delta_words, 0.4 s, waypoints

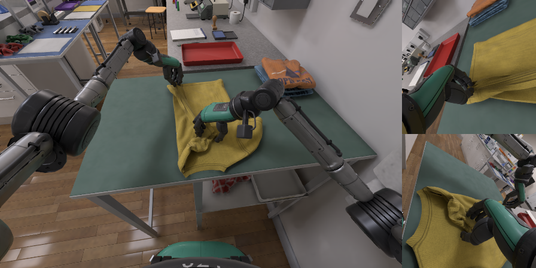R 25 396 317, -9 100 4, -91 -9 40, 42, tips 15 18 124, 21 75 125, 4 75 126, -12 75 122, -28 77 110. L -107 387 584, 4 100 3, -77 5 -64, 0, tips 17 -45 121, 21 -59 125, 4 -57 124, -12 -54 122, -27 -56 110. Base. Head 0 45. Camera 1315, 0 77 63, 100 0 0

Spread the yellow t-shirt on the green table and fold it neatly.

R right 0 tipaway 0 close 21t501517497i500491499m500494499r500494500l500494500 L right 0 tipaway 0t500488495i499512496m500503499r500500500l500500500 B500500500
